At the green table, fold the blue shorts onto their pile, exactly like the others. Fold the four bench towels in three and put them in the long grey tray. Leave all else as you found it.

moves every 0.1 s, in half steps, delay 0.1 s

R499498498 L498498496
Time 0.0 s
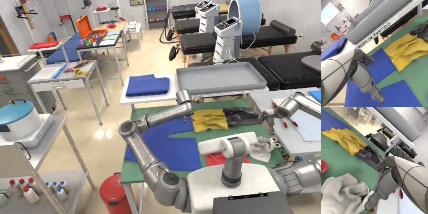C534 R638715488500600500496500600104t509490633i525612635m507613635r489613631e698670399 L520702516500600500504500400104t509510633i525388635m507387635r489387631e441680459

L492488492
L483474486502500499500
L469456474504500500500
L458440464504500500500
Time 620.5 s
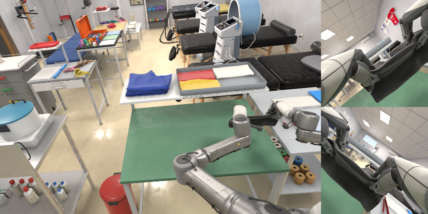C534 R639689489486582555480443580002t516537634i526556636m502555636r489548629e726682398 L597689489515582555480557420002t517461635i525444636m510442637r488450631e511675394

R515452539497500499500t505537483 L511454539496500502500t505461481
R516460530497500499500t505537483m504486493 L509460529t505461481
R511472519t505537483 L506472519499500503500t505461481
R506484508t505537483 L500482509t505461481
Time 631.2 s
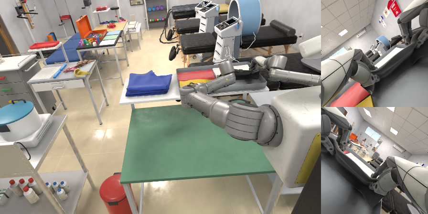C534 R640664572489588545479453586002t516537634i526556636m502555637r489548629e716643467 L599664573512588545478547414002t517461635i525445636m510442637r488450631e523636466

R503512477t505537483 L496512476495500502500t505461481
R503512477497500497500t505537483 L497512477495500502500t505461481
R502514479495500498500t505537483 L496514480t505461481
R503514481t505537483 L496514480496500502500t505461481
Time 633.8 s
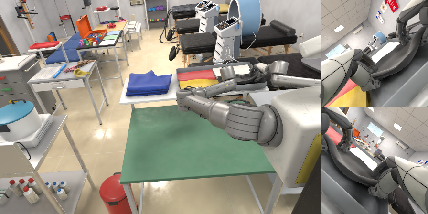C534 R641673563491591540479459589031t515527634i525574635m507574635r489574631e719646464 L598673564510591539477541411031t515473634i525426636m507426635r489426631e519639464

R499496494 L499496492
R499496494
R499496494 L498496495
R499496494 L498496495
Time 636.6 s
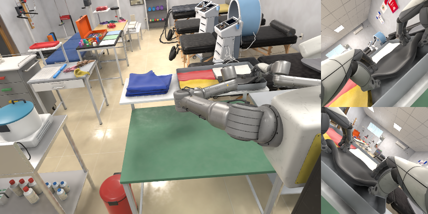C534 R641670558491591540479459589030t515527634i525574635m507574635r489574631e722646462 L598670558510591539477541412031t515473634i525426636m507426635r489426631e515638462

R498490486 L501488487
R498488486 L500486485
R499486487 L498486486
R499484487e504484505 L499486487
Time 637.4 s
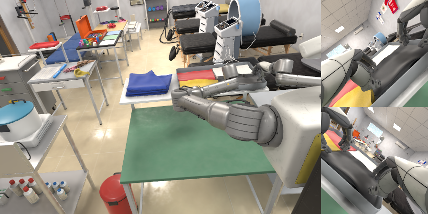C534 R640665553490591540479459589030t515527634i525573635m507574635r489574631e725643462 L598664553510591539477541412030t515473634i525426636m507426635r489426631e513636461

R499478487 L498480486
R499476487 L498476486
R499472487 L499472487
R498470486 L499470487e495476504
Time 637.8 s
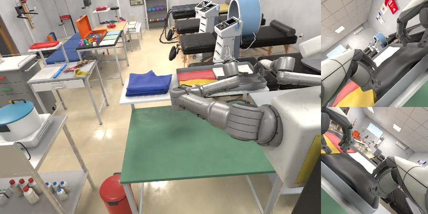C534 R641660551490591540479459589030t515527634i525573635m507574635r489574631e726641462 L598660551510591539477541412030t515473634i525426636m507426635r489426631e511634461

R498468486 L500468485
R500468485 L500468485
R499470483 L499470483
R499468483 L499468483
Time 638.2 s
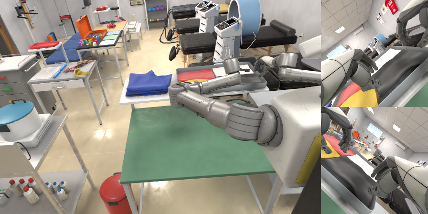C534 R640654548490591540479459589030t515527634i525573635m507574635r489574631e727637462 L598654548510591539477541411030t515473634i525426636m507426635r489426631e510629462

R498468481 L500468480
R499466478 L500468480
R499468478e506476504 L499468478
R499472483e502476505 L499472483
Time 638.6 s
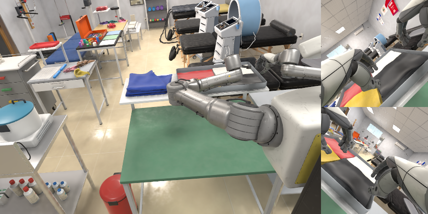C534 R640647544490591540479459589030t515527634i525573635m507574635r489574631e728633463 L598647545510591539477541412030t515473634i525426636m507426635r489426631e508626462

R501480487e501490502 L501478487
R500488491e497494503 L500488491
Re497496503
hold
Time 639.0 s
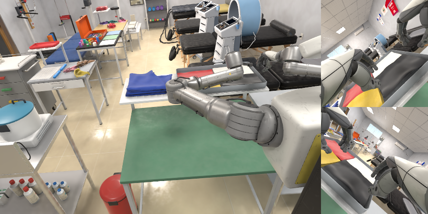C534 R641645543491591540479459589030t515527634i525573635m507574635r489574631e729631463 L598644543510591539477541411030t515473634i525426636m507426635r489426631e508624462

hold
hold
L498498496
hold
L498500496
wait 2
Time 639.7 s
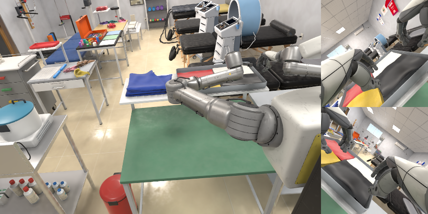C534 R641645543491591540479459589030t515527634i525573635m507574635r489574631e729631463 L598645543510591539477541411030t515473634i525426636m507426635r489426631e507624462

hold
R499498494t499497500i500504500m500504500r500503500 L499498492t499504500i500496500m500496500r500496500
R499498487t499493500i500507500m500507500r500507500 L496498486t499507500i500493500m500492500r500493500
R502498479497500499500t498491500i500510500m500510500r500510500 L495498478498498501500t498510500i500490500m500490500r500490500
R503500477t498490500i500510500m500510500r500511500 L495498474t498510500i500490500m500489500r500490500
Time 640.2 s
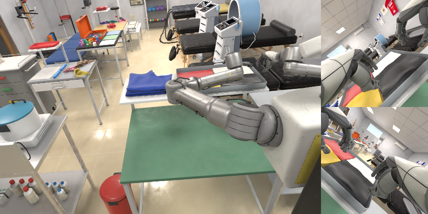C534 R640645541490591540479459589040t514523634i525579635m507579635r489580631e730631462 L597645541510591539477541411041t514478634i525420636m507420635r489420631e507625461

R504500474497500499500t498489500i500511500m500511500r500510500 L494500472498498501500t498510500i500490500m500490500r500489500
R504500474t498489499i500511500m500511500r500510500 L493500475496498502500t498510500i500490500m500490500r500489500e491496495
R503500477497500499500t498489499i500511500m500511500r500510500 L493498475496496502500t498511500i500489500m500490500r500489500e495492498
R503500477t498489500i500510500m500510500r500511500 L494498472t498511500i500489500m500489500r500490500e495492498
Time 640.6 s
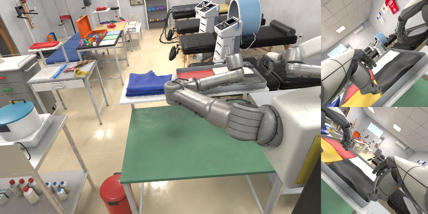C534 R642645536491592538479461590068t512509634i525593636m507593635r489593632e732631461 L596645536509592538479539410068t512491634i525407636m507407635r488406631e505624460

R502500475497500499500t498489500i500510500m500510500r500511500 L496500471498498501500t498511500i500489500m500489500r500490500e494500496
R501498473497500499500t498490500i500510500m500510500r500511500 L494500472498498501500t498510500i500491500m500489500r500490500e494500496
R502498475497500499500t499491499i500510499m500511500r500509500 L493500475496498500500t499510499i500490499m500490500r500490500
R502498475497498499500t499494499r500507500 L495500474496498500500i500495499m500493500r500493500
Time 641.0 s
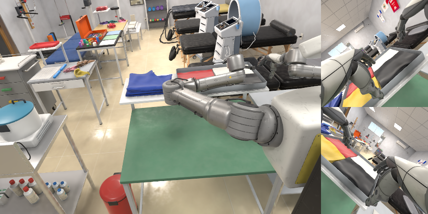C534 R642645531491593537479462590097t509495634i525608636m507607635r489608632e733631459 L595645531508593537480537409098t509506634i525392636m507392635r488392632e503623459

R503500477497500499500 L494498472i500497499
R504500474497500499500i500501500 L494500472498498501500i500499500
R504500474497500499500 L494500472498496501500
R502500475497500499500 L495500474496496502500
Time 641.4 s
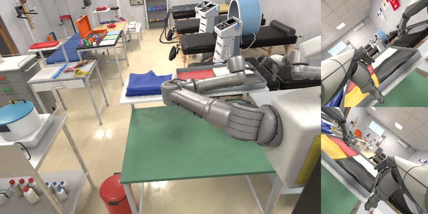C534 R643646527492593535478464591104t509490633i525613635m507613635r489613632e735631458 L594646525507593535482536408104t509510633i525387635m507387635r488387632e501624458

R502500479497500499500 L497500477
R502498486 L497500484
R500498491
hold
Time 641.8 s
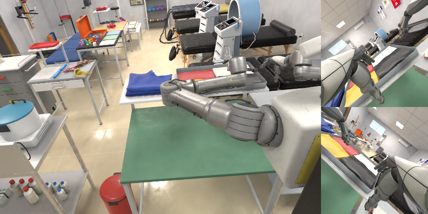C534 R644646523492594534478465591104t509490633i525612635m507613635r489613632e736631457 L593646521506594534483535408104t509510633i525387635m507387635r488387632e501624457

hold
L498498496
hold
hold
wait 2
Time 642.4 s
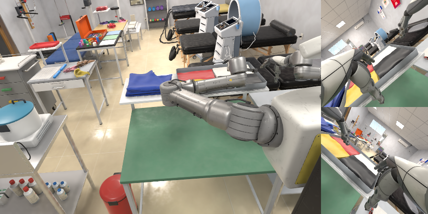C534 R644646523492594534478465591104t509490633i525612635m507613635r489613632e736631457 L593646521506594534483534408104t509510633i525387635m507387635r488387632e501624457

R499498498
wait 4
B497500500
B489500500
B477500500
R500494489500500500500 B465500500
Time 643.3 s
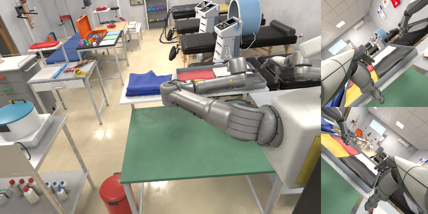C534 R644647521492594533478466591104t509490633i525612635m507613635r489613632e736630453 L593647520506594533483534407104t509510633i525387635m507387635r488387632e501624453

B455500499
B446500499
B440500499
B435500499
